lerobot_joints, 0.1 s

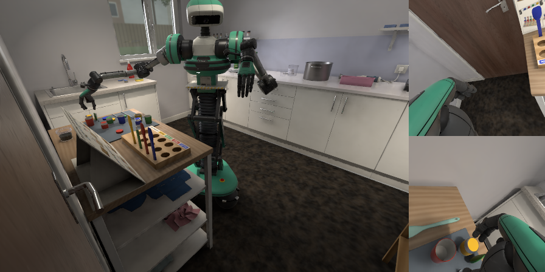R joints -4 62 17 74 26 -77 68, 349 -733 972, 0 0 -100, 7 -100 0, 53, tips 15 13 124, 24 81 125, 7 81 125, -10 40 66, -21 39 60. L joints 19 40 0 132 39 -104 27, 420 267 1128, 0 0 -100, -100 0 0, 96, tips 15 12 123, 21 -106 124, 4 -106 125, -13 -107 122, -28 -104 102. Torso joints 377. Base. Camera 1315 304 1347, -86 -22 -46, -23 97 -3
{"right_j1.pos": -4.4, "right_j2.pos": 62.1, "right_j3.pos": 17.2, "right_j4.pos": 74.4, "right_j5.pos": 26.5, "right_j6.pos": -76.6, "right_j7.pos": 67.9, "right_grip.pos": 55, "right_thumb_x.pos": 14.8, "right_thumb_y.pos": 12.6, "right_thumb_z.pos": 124.3, "right_index_x.pos": 23.8, "right_index_y.pos": 80.7, "right_index_z.pos": 125.2, "right_middle_x.pos": 6.6, "right_middle_y.pos": 80.7, "right_middle_z.pos": 125.5, "right_ring_x.pos": -9.8, "right_ring_y.pos": 40.4, "right_ring_z.pos": 66.2, "right_little_x.pos": -21.1, "right_little_y.pos": 38.9, "right_little_z.pos": 59.8, "left_j1.pos": 18.8, "left_j2.pos": 40.3, "left_j3.pos": 0.4, "left_j4.pos": 132.4, "left_j5.pos": 39.3, "left_j6.pos": -104.0, "left_j7.pos": 26.6, "left_grip.pos": 100, "left_thumb_x.pos": 15.0, "left_thumb_y.pos": 12.0, "left_thumb_z.pos": 123.1, "left_index_x.pos": 21.1, "left_index_y.pos": -105.7, "left_index_z.pos": 124.2, "left_middle_x.pos": 4.0, "left_middle_y.pos": -106.2, "left_middle_z.pos": 125.3, "left_ring_x.pos": -12.6, "left_ring_y.pos": -106.9, "left_ring_z.pos": 121.5, "left_little_x.pos": -28.2, "left_little_y.pos": -104.4, "left_little_z.pos": 102.2, "t1.pos": 376.6, "forward.pos": 0.0, "left.pos": 0.0, "turn_left.pos": 0.0}

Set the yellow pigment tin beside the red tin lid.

{"right_j1.pos": 0.3, "right_j2.pos": 62.2, "right_j3.pos": 14.5, "right_j4.pos": 64.9, "right_j5.pos": 25.1, "right_j6.pos": -72.9, "right_j7.pos": 67.7, "right_grip.pos": 55, "right_thumb_x.pos": 15.5, "right_thumb_y.pos": 13.0, "right_thumb_z.pos": 124.3, "right_index_x.pos": 23.7, "right_index_y.pos": 80.5, "right_index_z.pos": 125.1, "right_middle_x.pos": 6.6, "right_middle_y.pos": 80.8, "right_middle_z.pos": 125.5, "right_ring_x.pos": -9.9, "right_ring_y.pos": 40.3, "right_ring_z.pos": 65.5, "right_little_x.pos": -20.8, "right_little_y.pos": 38.8, "right_little_z.pos": 59.8, "left_j1.pos": 18.8, "left_j2.pos": 40.3, "left_j3.pos": 0.4, "left_j4.pos": 132.3, "left_j5.pos": 39.3, "left_j6.pos": -103.9, "left_j7.pos": 26.6, "left_grip.pos": 100, "left_thumb_x.pos": 15.0, "left_thumb_y.pos": 12.0, "left_thumb_z.pos": 123.1, "left_index_x.pos": 21.1, "left_index_y.pos": -105.7, "left_index_z.pos": 124.2, "left_middle_x.pos": 4.0, "left_middle_y.pos": -106.2, "left_middle_z.pos": 125.3, "left_ring_x.pos": -12.6, "left_ring_y.pos": -106.9, "left_ring_z.pos": 121.5, "left_little_x.pos": -28.2, "left_little_y.pos": -104.4, "left_little_z.pos": 102.2, "t1.pos": 376.5, "forward.pos": 0.0, "left.pos": 0.0, "turn_left.pos": 0.0}
